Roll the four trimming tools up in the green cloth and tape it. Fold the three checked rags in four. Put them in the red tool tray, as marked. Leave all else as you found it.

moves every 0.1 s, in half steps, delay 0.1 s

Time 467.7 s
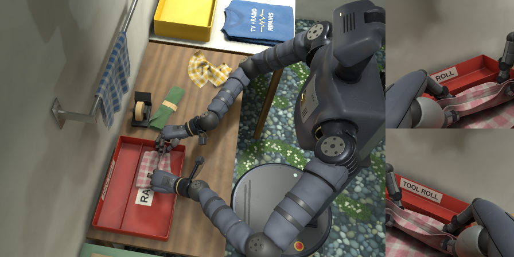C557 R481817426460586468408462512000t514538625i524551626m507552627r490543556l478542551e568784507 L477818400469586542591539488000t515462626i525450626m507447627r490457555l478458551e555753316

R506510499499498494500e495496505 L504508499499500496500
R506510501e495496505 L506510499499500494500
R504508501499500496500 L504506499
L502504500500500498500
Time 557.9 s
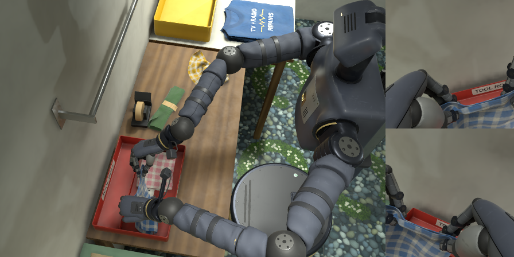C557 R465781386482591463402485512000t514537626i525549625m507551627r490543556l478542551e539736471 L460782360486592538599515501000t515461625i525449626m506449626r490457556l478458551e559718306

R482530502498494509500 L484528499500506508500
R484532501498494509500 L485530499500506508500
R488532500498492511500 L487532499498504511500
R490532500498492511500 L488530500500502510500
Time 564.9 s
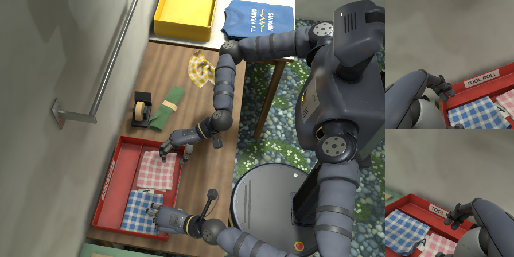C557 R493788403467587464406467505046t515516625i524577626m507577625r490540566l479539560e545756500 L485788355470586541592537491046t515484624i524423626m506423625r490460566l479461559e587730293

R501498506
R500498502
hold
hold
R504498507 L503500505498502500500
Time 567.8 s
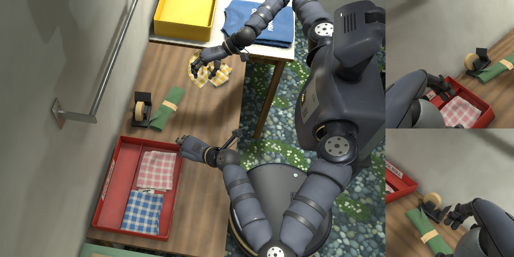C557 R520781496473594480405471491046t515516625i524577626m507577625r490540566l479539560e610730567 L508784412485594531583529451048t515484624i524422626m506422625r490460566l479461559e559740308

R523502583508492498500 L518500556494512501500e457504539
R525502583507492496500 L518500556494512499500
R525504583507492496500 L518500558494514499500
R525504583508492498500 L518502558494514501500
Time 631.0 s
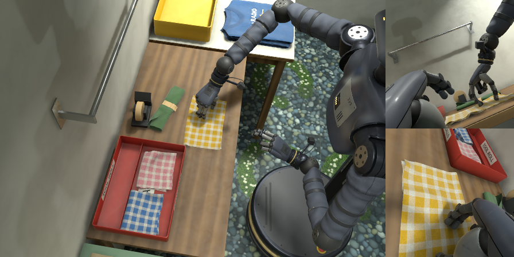C557 R527827482500600500430500429048t515516624i523579626m506579626r490540566l479539560e598742546 L576818444425544549547588492057t515489624i524417625m507417625r490460566l478461559e619799340

R521508502502524498500m500499500
R520508500502524498500
R520508500500524498500m500498500
R518508500500524498500m500498500
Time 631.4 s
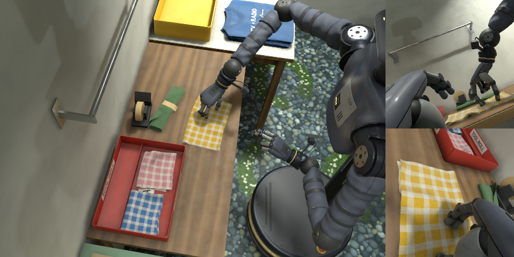C557 R531827482500600500419500442047t515516624i524578625m506579625r490540566l479539560e602744548 L577818444425544549547588492057t515489624i524417625m507417625r490460566l478461559e619799340

R518508500502526498500
R518508500502526498500m500498500
R520508498502524498500t501499500
R520510498502524498500
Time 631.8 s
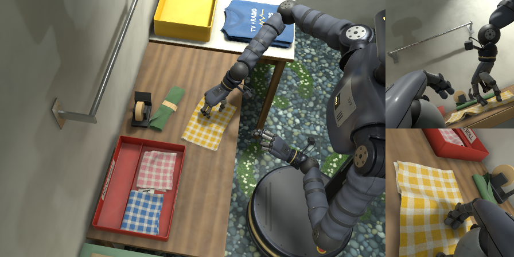C557 R534827482500600500410500455047t514517624i524578625m506578625r490540566l479539560e604748549 L577818444425544549547588492057t515489624i524417625m507417625r490460566l478461559e619799340

R518510496500524498500i499499501
R518508496500526498500m501498501
R520508496502526498500
R519510494502524498500
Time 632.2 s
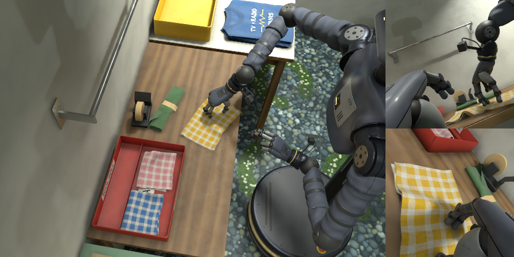C557 R537827481500600500404500472047t515516624i524579626m506578625r490540566l479539560e607752549 L577818444425544549547588492057t515489624i524417625m507417625r490460566l478461559e619799340

R517510494502524498500
R517508494501524496500
R517510494501524496500
R517510494500526498500i500498499m499499500
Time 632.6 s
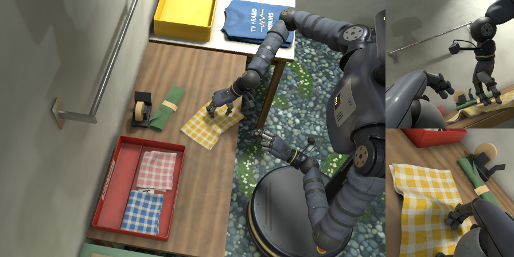C557 R540827479500600500401500489047t515516624i523578626m507577626r490540566l479539560e607755547 L577818444425544549547588492057t515489624i524417625m507417625r490460566l478461559e619799340

R517510494500526498500
R515508495501524496500
R515508493501524496500i501499500
R515508493500524498500
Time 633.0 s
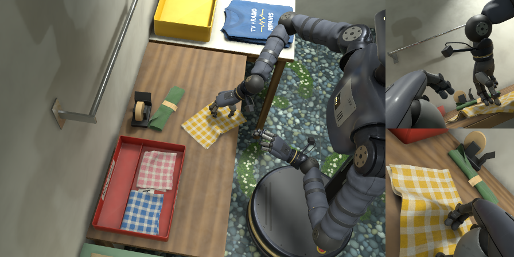C557 R543827478500600500400500507046t515516624i523576625m506577625r490540566l479539560e607759545 L577818444425544549547588492057t515489624i524417625m507417625r490460566l478461559e619799340

R514508491500524498500
R514508491499526496500i500501500m500500501
R513508491499526496500
R513508491502524498500
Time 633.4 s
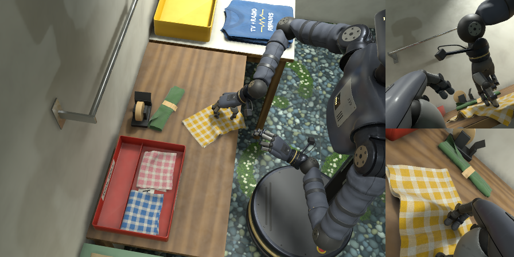C557 R545827476500600500403500524046t515516624i524576625m506577625r490540566l479539560e606763542 L577818444425544549547588492057t515489624i524417625m507417625r490460566l478461559e619799340

R513508491502524498500
R513508491500524498500
R511508492500524498500
R511506492500524498500m501500500
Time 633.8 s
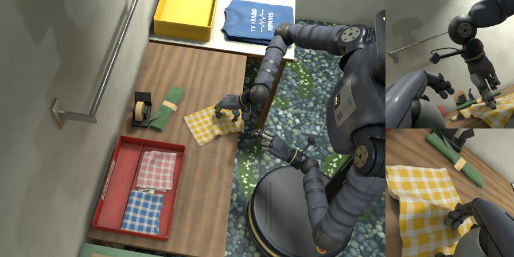C557 R547827475500600500409500541047t515516624i524577625m506578626r490540566l479539560e604767538 L577818444425544549547588492057t515489624i524417625m507417625r490460566l478461559e619799340

R511506492499526496500
R509506492499526496500m500499500
R508506490500524498500
R508508490500524498500
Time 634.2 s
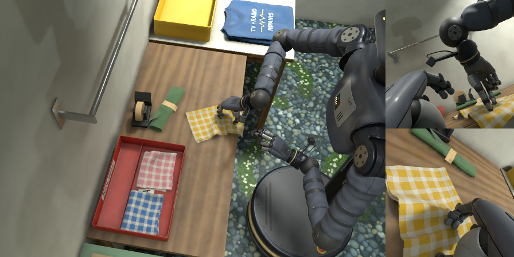C557 R548827473501600500417500556047t515516624i524577625m507578625r490540566l479539560e602771533 L577818444425544549547588492057t515489624i524417625m507417625r490460566l478461559e619799340

R509506492500524498500
R507506493500522498500
R505508493500516498500
R505506495500510498500i499500500
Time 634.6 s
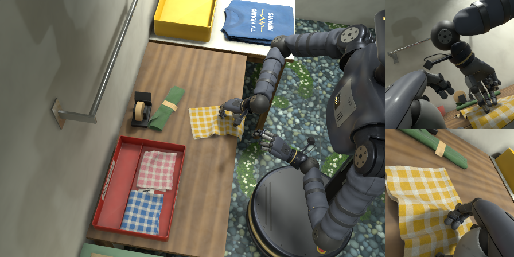C557 R550827471500600500429500570047t515516624i524578625m506578625r490540566l479539560e601775527 L577818444425544549547588492057t515489624i524417625m507417625r490460566l478461559e619799340

R505506497498506498500i499500501
Rt500500501
hold
Rm500498500
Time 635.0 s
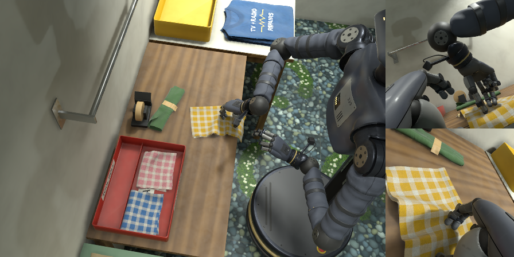C557 R550827471500600500431500573047t515516625i523578626m506578625r490540566l479539560e601776526 L577818444425544549547588492057t515489624i524417625m507417625r490460566l478461559e619799340

hold
Rt500500499
hold
hold
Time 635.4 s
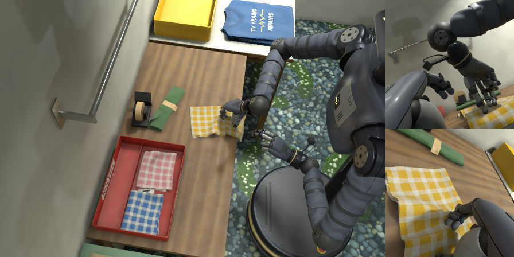C557 R550827471500600499431500573046t515516625i523578626m506577625r490540566l479539560e601776526 L577818444425544549547588492057t515489624i524417625m507417625r490460566l478461559e619799340

hold
Ri500500499
Rm500499500
hold
Rt500499500m499501500
R502502502500498500500
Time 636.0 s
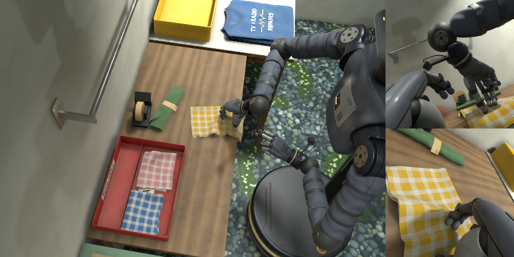C557 R550827471500600500431500573046t515516624i523578625m506577625r490540566l479539560e601776526 L576818444425544549547588492057t515489624i524417625m507417625r490460566l478461559e619799340

R503496504500496502500t500498500i500502500m499502500 L500502502t500501500i500499500m500499500
R506484507501490506500m500502501 L501504504
R506468511502484510500t500498500m501503500 L502506508500500502500t500501500
R509464514503480514500i500502500 L504508509t500502500i500498500m500499500
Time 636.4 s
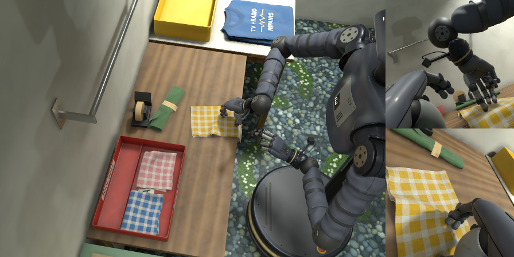C557 R551823472496600501426497568050t515514624i523579625m506579625r490540566l479539560e602774530 L577819445425543549546588493058t515490624i524417625m507417625r490460566l478461559e620799341

R513470516504478518500 L504510509500500502500t500501500i500499500
R520476516505478524500t500498500m500501500 L504512507500500502500t500502500i500498500m500498500
R524482518505480525500i500501500m500501500 L502510508500500502500i500499500
R526486519503482526500t500498500i500502500m500502500e537480539 L502510510500500502500t500502500i500498500m500498500
